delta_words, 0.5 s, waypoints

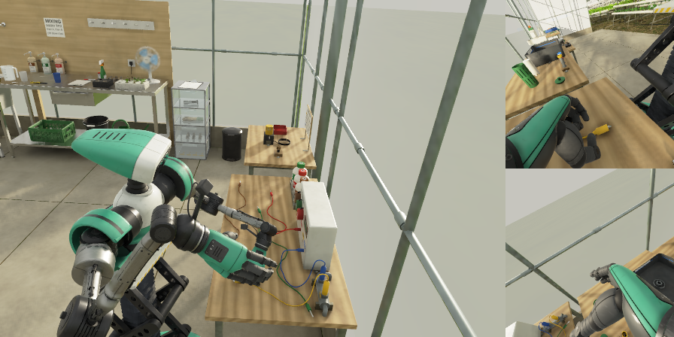R 23 528 624, 48 57 67, 73 16 -67, 96, tips 15 -12 123, 21 106 124, 4 106 125, -13 107 122, -28 104 102. L 11 1070 1105, -38 92 4, 10 0 99, 13, tips 17 -27 106, 17 -68 107, 7 -43 74, -10 -41 66, -21 -39 60. Base. Camera 1111, 2 45 89, 100 -5 0

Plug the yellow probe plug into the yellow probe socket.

R right 0 L left 5 down 15 near 1 cw 1 close 6t500498500i500502500m499500500r500501500l500500499 B500500500
